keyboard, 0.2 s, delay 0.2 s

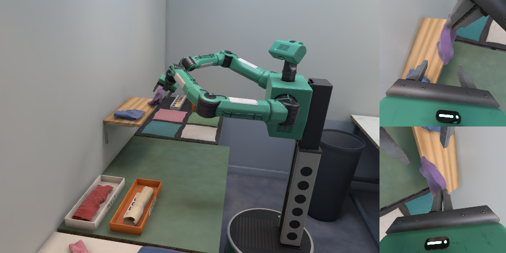R -136 531 1859, -71 71 5, -70 -71 13, 5. L -146 546 1757, -44 77 46, 88 47 5, 75. Base. Camera 1754, 2 39 92, 100 -5 0

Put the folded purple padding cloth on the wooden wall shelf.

-
